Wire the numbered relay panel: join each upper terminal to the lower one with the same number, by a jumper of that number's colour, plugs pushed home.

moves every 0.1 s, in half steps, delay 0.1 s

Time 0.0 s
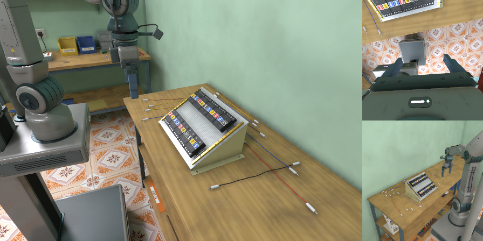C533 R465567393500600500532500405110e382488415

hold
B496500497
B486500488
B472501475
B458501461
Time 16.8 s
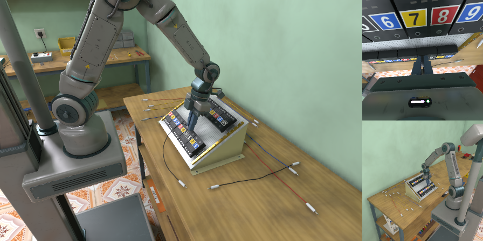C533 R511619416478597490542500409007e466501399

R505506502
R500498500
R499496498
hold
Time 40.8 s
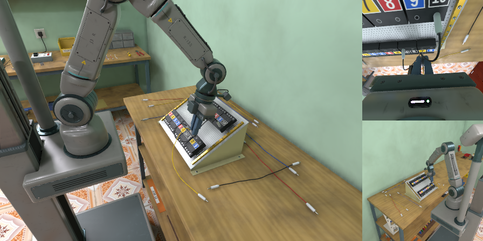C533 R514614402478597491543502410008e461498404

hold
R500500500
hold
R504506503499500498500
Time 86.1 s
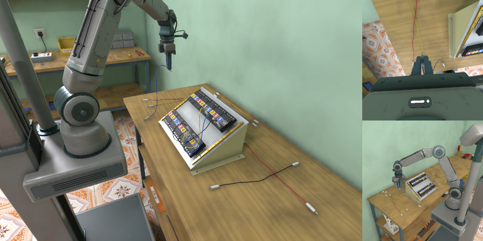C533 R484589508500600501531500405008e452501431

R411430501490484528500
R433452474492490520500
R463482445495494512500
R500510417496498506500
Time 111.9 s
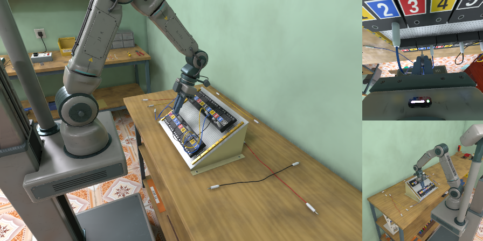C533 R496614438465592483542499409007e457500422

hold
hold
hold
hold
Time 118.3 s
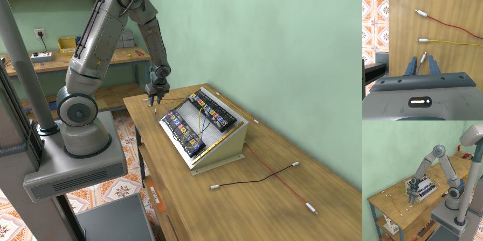C533 R468631486479593531583500556030e461503425

hold
hold
R502520499
R502538499
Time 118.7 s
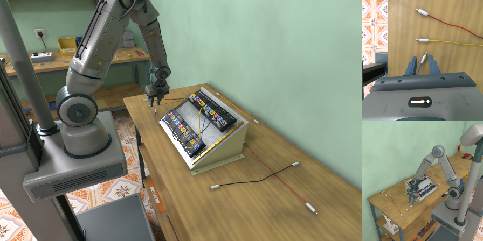C533 R468632487479593531583500556030e462503425

R502544499
R500534500
R500524500
R500514500
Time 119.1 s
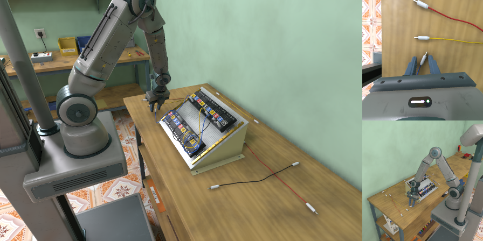C533 R468640487479593531583500556030e468508428

R502506499
hold
R500502500
R500502500500500500470
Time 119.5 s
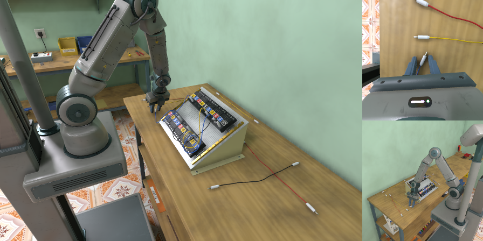C533 R468641487479593531583500556030e469509428

hold
hold
hold
hold
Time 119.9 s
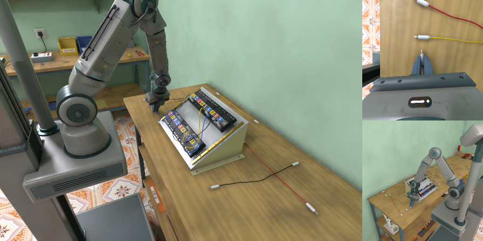C533 R468641486479593531583500556008e469509428

hold
R503490501
R504474498499504498500
R508444489494512496500
R512418476488522495500
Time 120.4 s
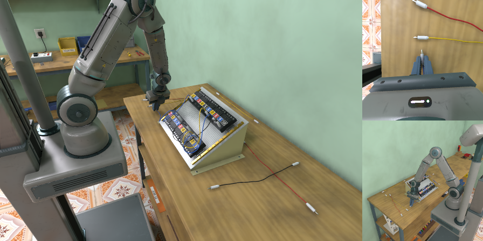C533 R469638486480593531584500555008e467507427

R522404460482534491500
R531402442475544490500
R537404432470554490500
R540408428465558493500
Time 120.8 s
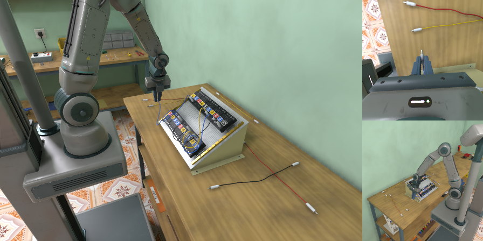C533 R474619477492597522595500532008e446495422

R540414425464562496500
R541420423462562499500
R543426422462562504500
R548434422461562507500
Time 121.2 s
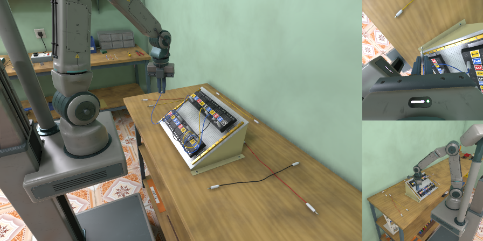C533 R482602463499600499599501490008e433490414

R554446421463564510500
R557458419464564514500
R565470417467562519500
R570478417471560522500
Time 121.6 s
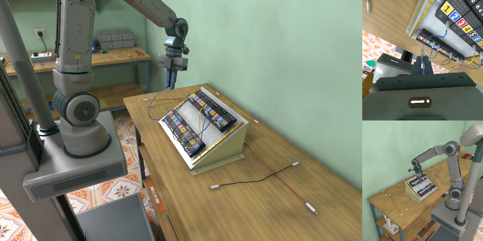C533 R492591447486597478586500448008e436491415

R575488419474558524500
R579496421477556525500
R583514433481550523500e607558537
R580534450486542521500
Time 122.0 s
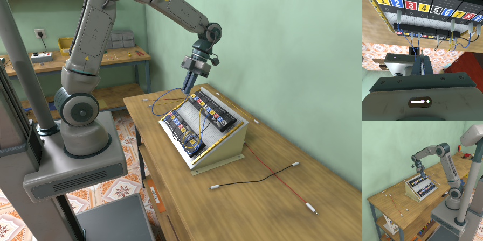C533 R508589431460587472558501419008e453498422

R567552477491528513500
R554558495495516507500
R534546505
R519530506500502500500
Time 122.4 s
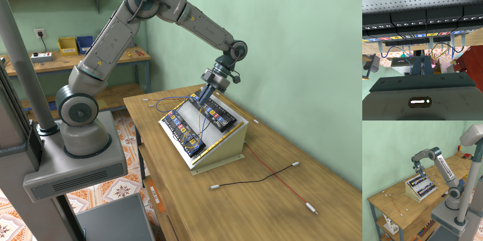C533 R521599427448581475542500409008e472511428

R506514504
hold
hold
hold
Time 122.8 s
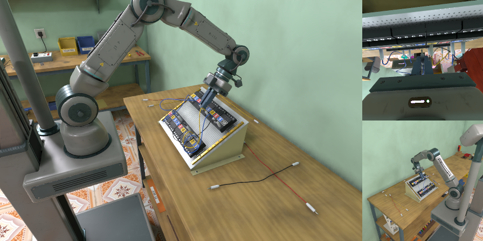C533 R522602428448582476542500409008e475514429

hold
hold
hold
hold
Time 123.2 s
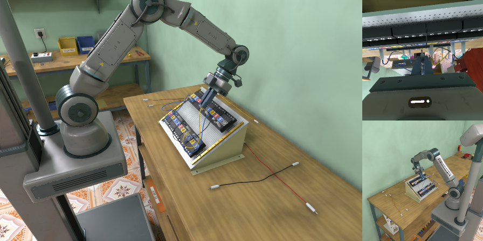C533 R522602428448582476542500409008e475514429

hold
hold
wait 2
R504504503
R507508505499500503500
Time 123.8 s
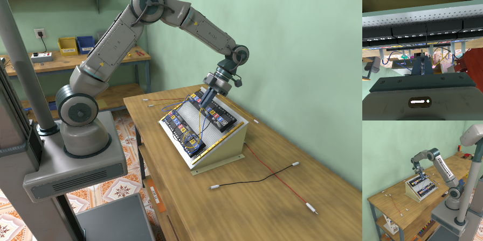C533 R522602428448582476542500409008e475514429

R507510505
R506510504
R506508504
R508510503
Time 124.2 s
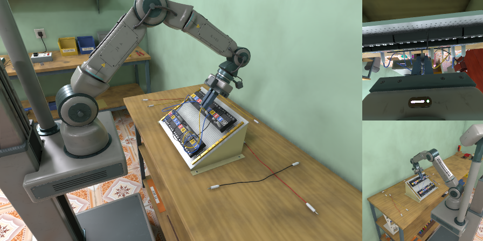C533 R524603429447581475542500409008e477516430

R511516503
R512520505
R514522506
R514522506
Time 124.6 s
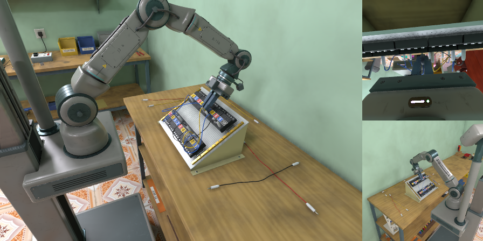C533 R525606429446580475542500409008e479518431

R512518505
hold
hold
R505508502
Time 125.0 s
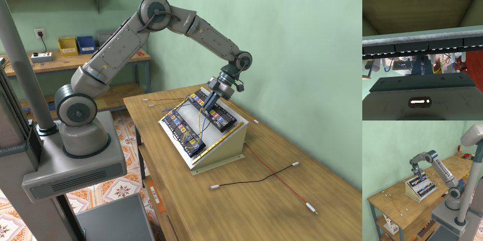C533 R525606429445579474542500409008e481520431

R500500500
R500498500
hold
hold
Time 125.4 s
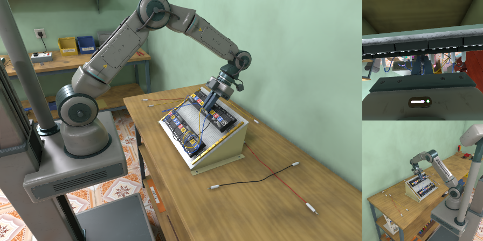C533 R525606429446581475542500409008e479519431

R502498499499500498510
hold
R500498500
hold
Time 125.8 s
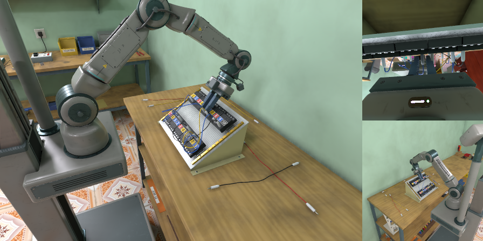C533 R525606429447581475542499409018e479518431

R503494501
R509486504
R517466511
R525444523502500499500
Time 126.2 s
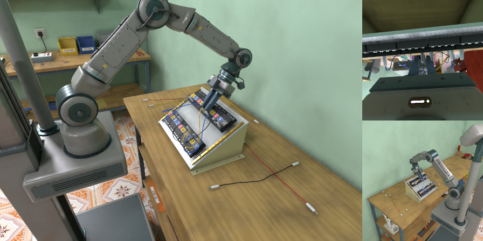C533 R526604430447581475542499409018e479518431

R518430540504496494520
R499430559507490487500
R486444582511486481500
R490464599513482478500
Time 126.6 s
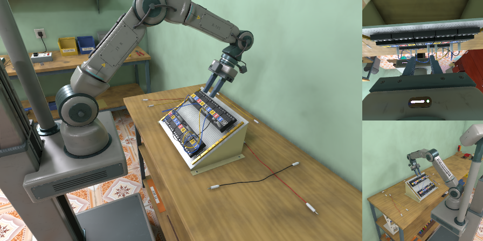C533 R528591439453585475546500411038e476516431

R507486611514480475500
R519496616518478473500
R527502619519476472500
R531506619523474470500
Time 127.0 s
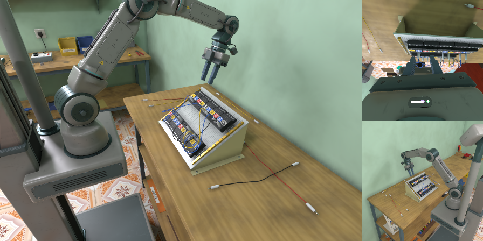C533 R530588462472594480558500419038e469512436

R536512619525474469500
R538514618529474469500
R540524617530472471500
R542534613531472473500
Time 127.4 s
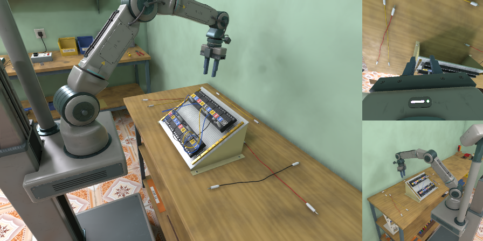C533 R537590486494600494572500431038e467514441

R544548608534472474500e510524524
R547554602534474474500e516526519
R545564596533474476500e528534515
R546570594534474478500e539542509
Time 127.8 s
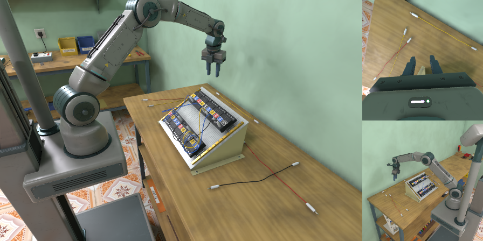C533 R545599507511598517584500446038e469519446

R546576586534476483500
R546576582532476484500
R545580578531478486500
R543580575528482488500
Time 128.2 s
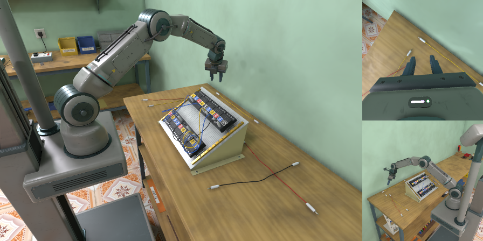C533 R553614525517590540592500461038e478530448

R539576568522486491500
R535568559517490494500
R526554543512494496500
R519536524
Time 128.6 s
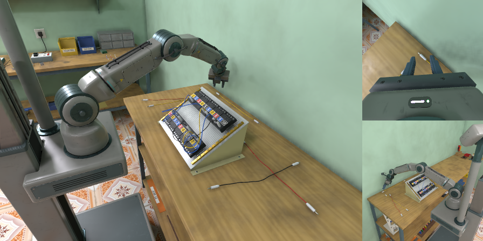C533 R560628539517583554595500470038e488548451

R511516512502498499500
R503506505
hold
hold
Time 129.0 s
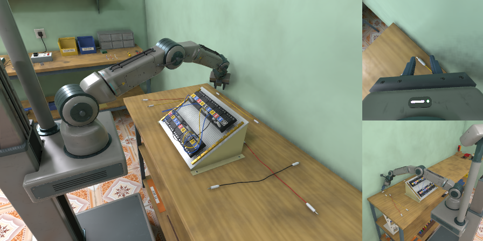C533 R562632541516582555596500471038e490556453

hold
R498520501502502499500
R496538505501502497500
R495546503499502498500
R499536503
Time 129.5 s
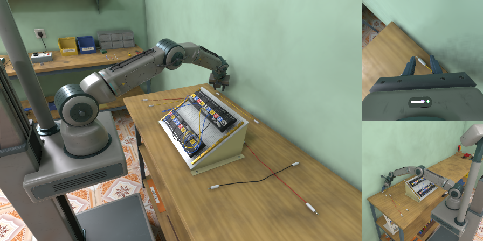C533 R561635542517582555595500470038e491557453

R500524500
R500516500
hold
hold
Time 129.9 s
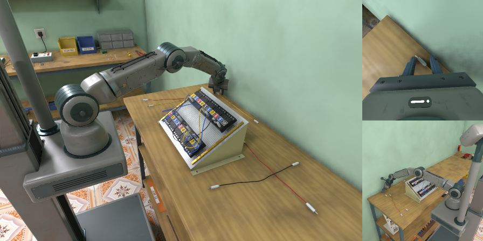C533 R561641542518582555595499470038e491560454

R499502498500500500462
hold
hold
hold
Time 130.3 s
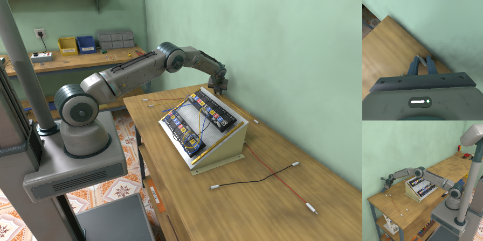C533 R561641542518582555595499470008e491560454

hold
hold
hold
R502504499498500501510
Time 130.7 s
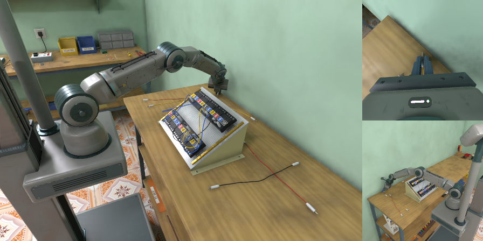C533 R561641542518581555595499470008e491560453

hold
hold
hold
R502500499
R500498496
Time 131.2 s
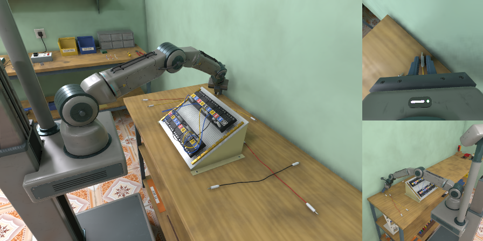C533 R561641542517582555595500470018e491560454

R499498494
R499500494
R499502498
hold
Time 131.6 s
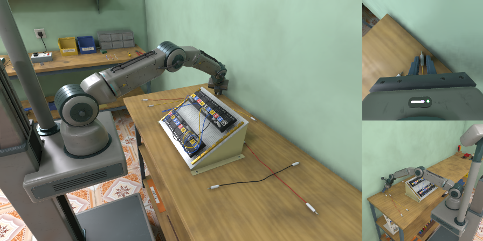C533 R561641541518582554595500470018e491559453

hold
R500502500500500500482
hold
hold
hold
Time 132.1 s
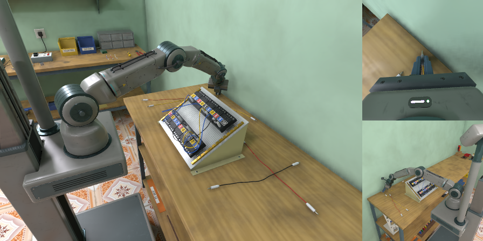C533 R561641541518582555595500470007e491559453

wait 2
R496490497
R487476493498502501500
R475446486496504502500
R463422476490508503500
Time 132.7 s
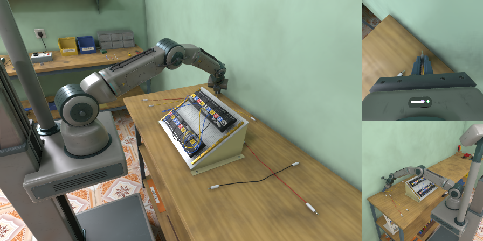C533 R559638540518582554595500469007e490556452

R459404467487512505500
R456398462481516507500
R458396457479518511500
R457394455477520512500
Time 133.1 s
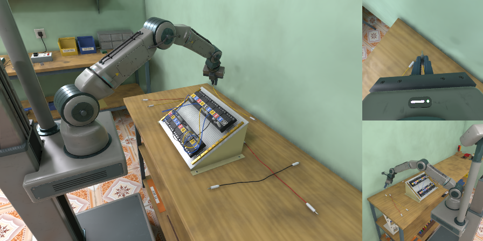C533 R551619533519588544592500461007e481537451

R458394452475522513500
R458392452474522515500
R455394451475524517500
R452396450473524518500
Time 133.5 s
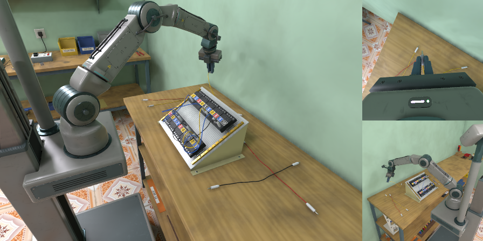C533 R543598524516595527585500448007e470524451

R441400451474526520500
R431408452472526521500
R414422454475526522500
R401434456476526523500e455466496
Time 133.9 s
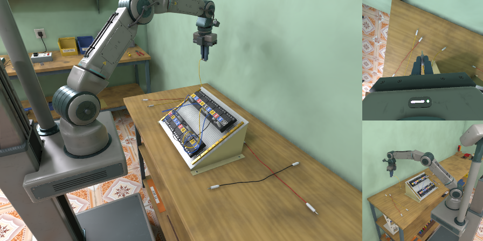C533 R531579514507599508574500433007e463518450

R387450459477526525500e449464492
R381464464480524526500
R374482468481524525500
R373490471481522525500
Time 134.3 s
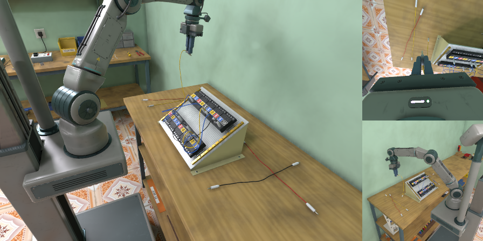C533 R509570506491599494562501421007e453510448

R370498474483520524500
R372504478487520522500
R374506477489518522500
R380510472491516518500
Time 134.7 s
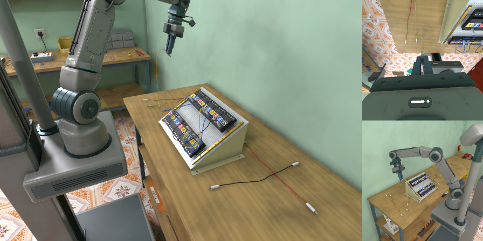C533 R483570500474596486549501413007e443503442

R405520454494512514500
R435532434496508509500
R480540413
R515542402499500503500
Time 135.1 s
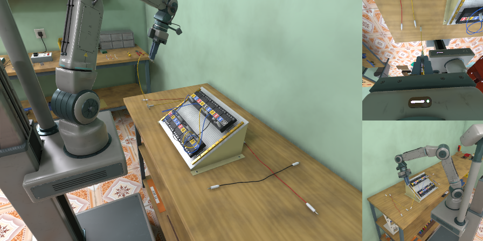C533 R466574490465593485543501410007e436496433

R537534393
R545528390
R545528390
R545532390
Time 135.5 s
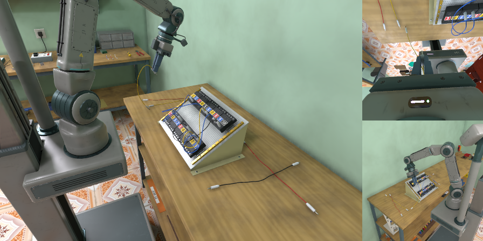C533 R473581468465592485543502410007e435493423

R542538393
R540544394
R538550398
R539550397
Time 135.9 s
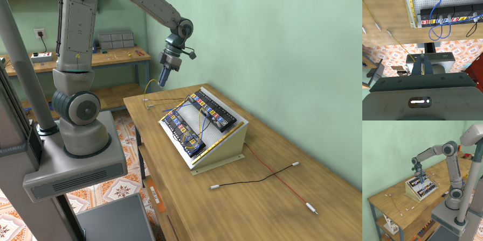C533 R482589447464592485543502410007e436492417

R542548398e526508502
R549546398
R557552415
R566558431
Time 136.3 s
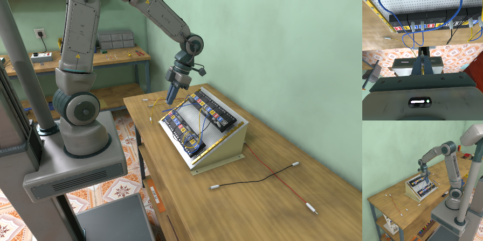C533 R491599427464592485543502410007e442493417

R562564459
R554562482
R535548498
R520530503
